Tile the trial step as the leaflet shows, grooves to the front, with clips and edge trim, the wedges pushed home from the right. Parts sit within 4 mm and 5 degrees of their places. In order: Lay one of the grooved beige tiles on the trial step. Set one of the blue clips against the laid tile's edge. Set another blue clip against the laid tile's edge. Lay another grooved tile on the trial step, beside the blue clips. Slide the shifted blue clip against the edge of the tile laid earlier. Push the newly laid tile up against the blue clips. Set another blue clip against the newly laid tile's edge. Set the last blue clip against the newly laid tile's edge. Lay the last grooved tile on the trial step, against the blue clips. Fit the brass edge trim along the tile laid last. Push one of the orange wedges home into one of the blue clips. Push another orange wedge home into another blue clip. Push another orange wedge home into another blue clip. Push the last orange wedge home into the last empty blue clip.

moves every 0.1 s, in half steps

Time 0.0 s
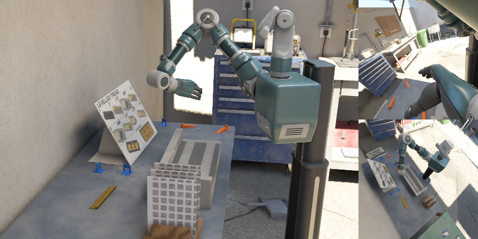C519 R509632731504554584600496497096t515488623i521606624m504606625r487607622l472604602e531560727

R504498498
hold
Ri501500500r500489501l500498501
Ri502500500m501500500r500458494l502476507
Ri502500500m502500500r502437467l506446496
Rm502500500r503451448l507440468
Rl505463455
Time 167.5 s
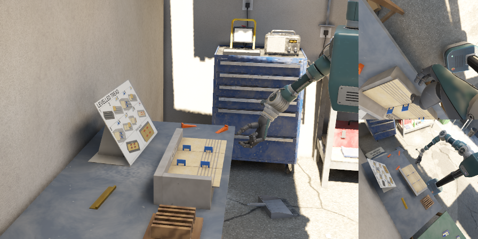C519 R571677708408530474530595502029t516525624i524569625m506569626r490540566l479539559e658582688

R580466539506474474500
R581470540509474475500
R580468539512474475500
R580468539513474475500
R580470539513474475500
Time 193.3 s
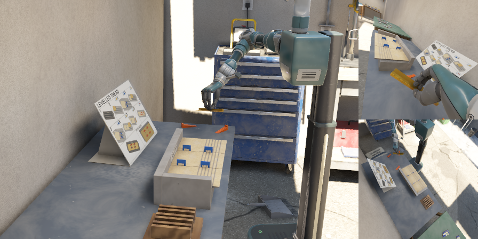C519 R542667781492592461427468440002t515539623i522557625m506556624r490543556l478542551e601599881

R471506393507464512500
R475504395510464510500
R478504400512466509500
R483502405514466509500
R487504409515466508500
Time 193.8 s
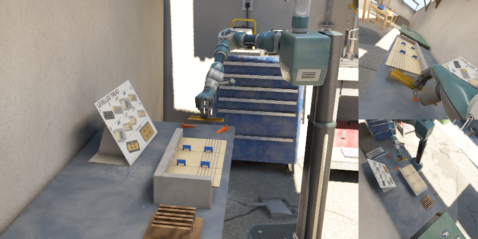C519 R535669752496595469457470415003t515538623i522556624m506556624r490543556l478542551e571597861

R489504413517466507500
R491506416519466506500
R492522427517470507500
R495542441514478504500
R502550465508488502500
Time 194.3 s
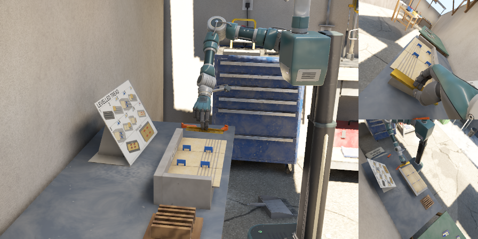C519 R532675734498598482481482404003t515538623i523556624m506556624r490543556l478542551e551578826

R501544486503494501500
R504528498
hold
hold
hold
hold
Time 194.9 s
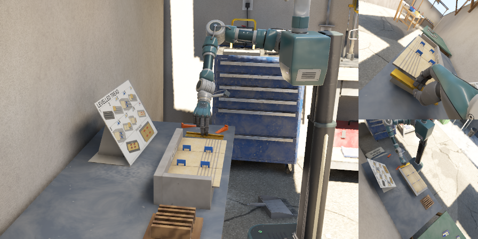C519 R532681733499599483483483403003t515538623i522556624m506556624r490543556l478542551e549582823

hold
R504500500
hold
hold
hold
R496502493502496499500
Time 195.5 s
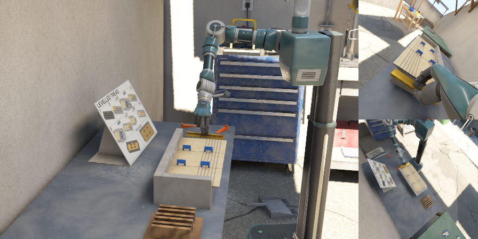C519 R532682733499599483483483403003t515538623i522556624m506556624r490543556l478542551e549583823

R490504490502494499500e492470447
R486504487503494501500e494476451
R490506490503494501500e496486463
R496506493
R500506496
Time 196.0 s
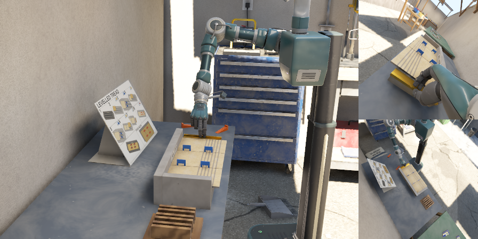C519 R529683731500599485488485402003t515538623i522556624m506556624r490543556l478542551e548578813

R502504495
R502502492
R501500490
R501500488498500501500
R501500490
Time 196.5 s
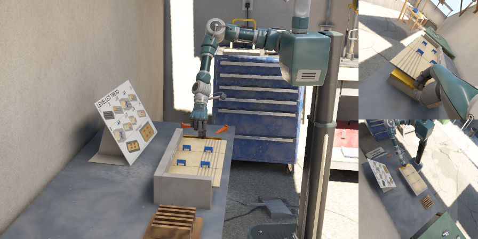C519 R529684729500599484488484402003t515538623i522556624m506556624r490543556l478542551e547579812

R501500493497500499500
hold
hold
hold
R504500500t500508498i500496499m500495498
R504500503t501500500i500499500m500499500
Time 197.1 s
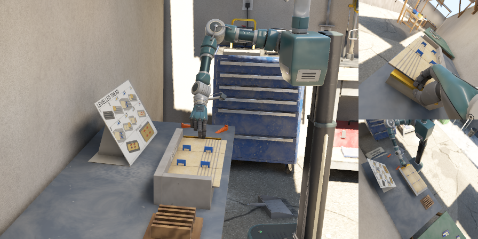C519 R529684728500599483488483402003t515538623i523556624m506556624r490543556l478542551e547580812

Rt500499500i500501500m500501500
Rt500498500i500501500m500501500
Rt500498500i500502500m500502500
Rt500497500i500503500m500503500
Rt500495501i500506500m500507500r500498503l501498502
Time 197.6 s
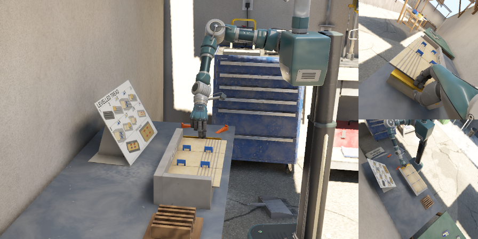C519 R529684729500599483488483402009t515535623i523560625m506559625r490543556l478542551e547580812

Rt500495501m500508500r500499503l500499503
Rt500496501r500498506l501498506
R503494496495502503500t500497500i501501500l500500504
R501490497486502503500t500498500m501505502l500500502
R500490500480504504500i501501500r500500502l500500502
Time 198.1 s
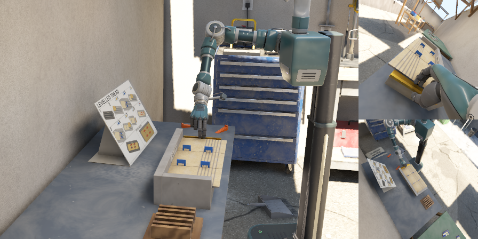C519 R529683729499598478488478403021t515529624i524564625m506567625r490541562l478540557e548584818

R501494502480504504500m501500501r500500502
R503498501478504505500m500498500r500500502
R502498495478504505500r500500502l501500501
R501500490482504505500
R498500480488504504500r500499501
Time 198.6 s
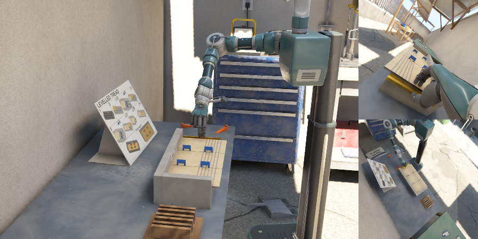C519 R529682727494591460486459410022t515529624i524565625m507566625r490541565l479540559e552601833

R498500476492502502500l500499501
R499500478
R500500484
R501500490
Rt500500501
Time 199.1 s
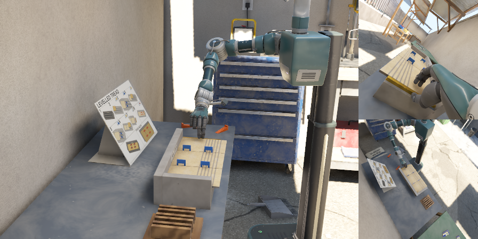C519 R528682723492590457485456411022t515528624i524565625m506566625r490540566l479539560e553605831

R503498496
hold
hold
hold
R504484507t500496499i500505500m500505500
R505468518500502500500t500489499i500511501m500510500
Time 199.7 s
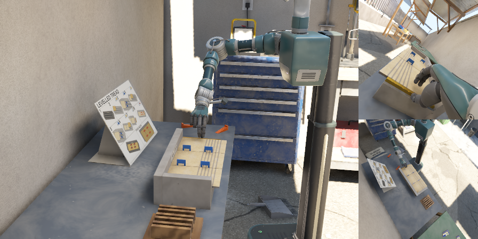C519 R528679724492590457485456411028t515525625i524568625m506569625r490540566l479539560e553604832

R499462528503510501500t500488499i500512500m500511500
R494466531504518500500t500492500
R486476537504524500500
R481486544507530501500
R477492549509536500500
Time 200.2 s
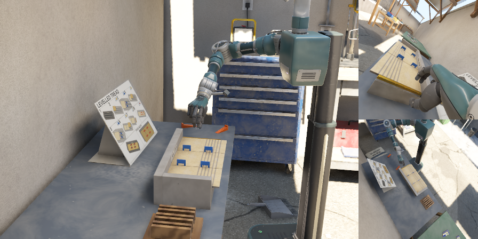C519 R524673733485591462469459414048t515515624i524578625m507578625r490540566l479539560e561611846

R476492552509538500500
R475492550506536499500
R475492550506536499500
R474492548508536498500
R477492549508536498500
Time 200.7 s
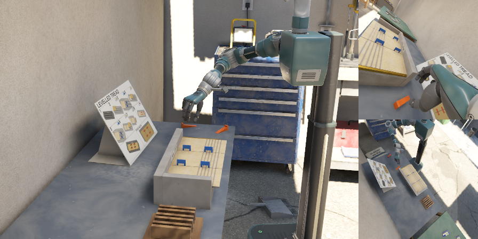C519 R516670749475594477438466429048t515515624i524578625m507578625r490540566l479539560e572622854

R476492547508536498500
R476490547508536498500
R474490548507536496500
R474490548507536496500
R476492547507536496500
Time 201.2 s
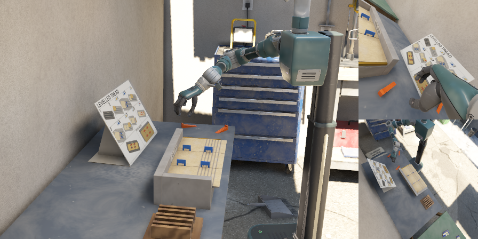C519 R508668764473596492417472452048t515515624i524578625m507578625r490540566l479539560e574623856

R476492547506536494500
R474490548504536495500
R474490548504536495500
R476490547506536494500
R476492545506532494500
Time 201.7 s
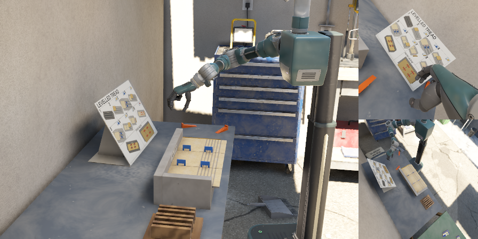C519 R501666778478597504404479482048t515515624i524578625m507578625r490540566l479539560e573622856

R481492533504526495500
R487494523503518496500
hold
R501498502500502500500
hold
hold
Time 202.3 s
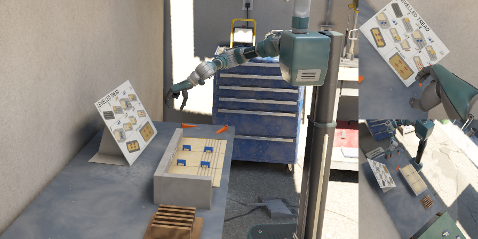C519 R498665782480598507402481492048t515515624i524578625m507578625r490540566l479539560e572621855

hold
B500504498
B500510495
B499517492
B498524489
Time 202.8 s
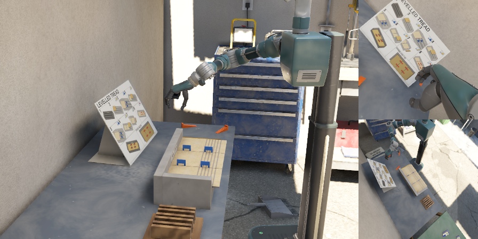C519 R499665781480598507402481494048t515515624i524578625m507578625r490540566l479539560e573622852

B498531486
B499537482
B499543479
B498548476
B498553474
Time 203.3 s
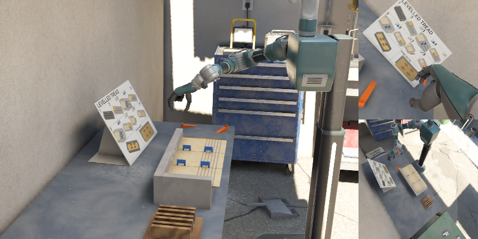C519 R502665770481598509402481500048t515515624i524578625m507578625r490540566l479539560e582622836

B498557472
B498561470
B498565469
B498568467
B498570466
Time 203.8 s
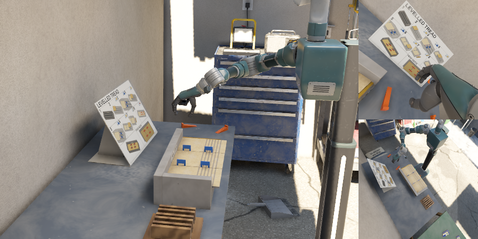C519 R507665751482598511403481513048t515515624i524578625m507578625r490540566l479539560e593621810

B498571465
B498572465
B498573465
B498573465
B498571465
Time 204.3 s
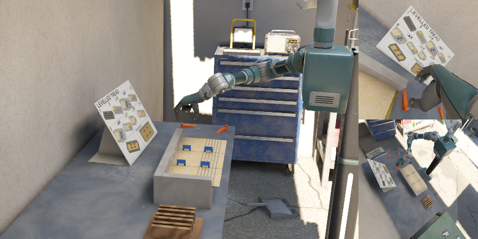C519 R510665731484598513405481526048t515515624i524578625m507578625r490540566l479539560e603621777

B498569466
R502500499 B497566467
B497563469
B498560471
B498556473
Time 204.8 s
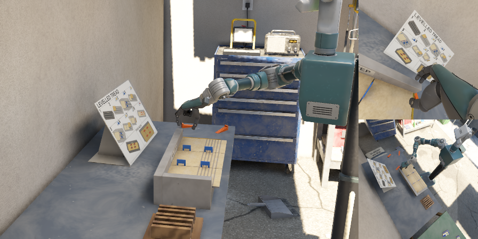C519 R510665713485598515409481537048t515515624i524578625m507578625r490540566l479539560e608621747

B498551475
B498545478
B499539481
B499533484
B499527486
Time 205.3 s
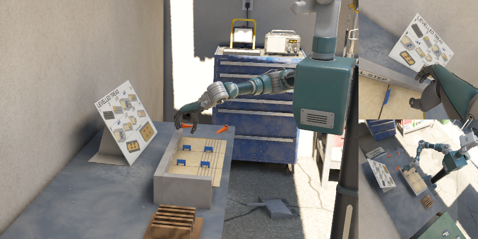C519 R508665701487598516412481544048t515515624i524578625m507578625r490540566l479539560e609621727

B499521490
B499514493
B499507497
hold
hold
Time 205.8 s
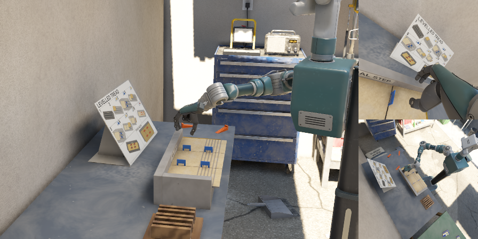C519 R508665699487598516413481545048t515515624i524578625m507578625r490540566l479539560e609621721

hold
hold
R502498499500502500500
R509502516499508498500
R517508536501516497500
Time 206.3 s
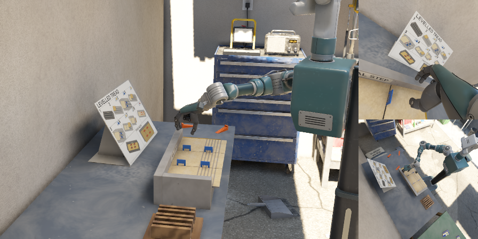C519 R509666702488598516415482549048t515515624i524578625m507578625r490540566l479539560e609621722

R524512557500526496500
R526514570499532494500
R526514573498534492500
R521516573499536494500
R515518569497536495500
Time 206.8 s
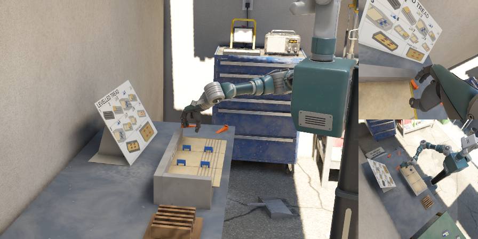C519 R516670721499599517433487573048t515515624i524578625m507578625r490540566l479539560e612621723

R511522567496536493500
R505524563496536493500
R500526559497536495500
R495532555497536495500
R490538553495536496500
